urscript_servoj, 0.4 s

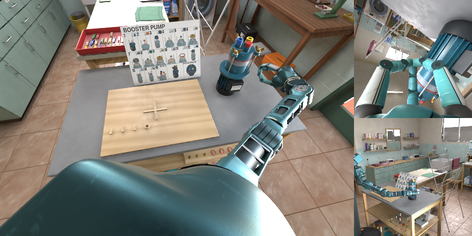R joints 15 59 42 60 -41 -159, 803 14 153, 46 85 -24, -88 48 0, 0, tips 0 -7 148, 6 3 148, -5 3 149. Torso joints 488. Base. Head 34 57. Camera 88 39 590, 45 31 -84, 56 -83 0
servoj([0.2639, 1.0237, 0.7322, 1.0517, -0.7238, -2.7818])
rq_move(255)
set_thumb([0.000, -0.007, 0.148])
set_index([0.006, 0.003, 0.148])
set_middle([-0.005, 0.003, 0.149])
set_torso([0.488])
set_base([0.000, 0.000, 0.0000])
set_head([0.5996, 0.9988])

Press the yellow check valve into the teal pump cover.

rq_move(247)
set_thumb([0.000, -0.014, 0.150])
set_index([0.009, 0.006, 0.150])
set_middle([-0.007, 0.004, 0.150])
set_base([0.000, 0.000, 0.0003])
